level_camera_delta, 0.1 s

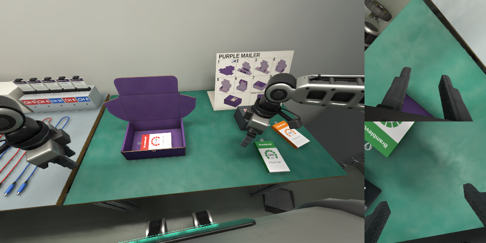R 258 401 277, 0 100 0, -53 0 -85, 103. L -357 380 162, -1 100 0, -63 0 78, 40. Base. Head -9 50. Camera 522, 0 76 64, 100 0 0

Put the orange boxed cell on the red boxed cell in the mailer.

R557500515500512500500 L500500500 B500500500
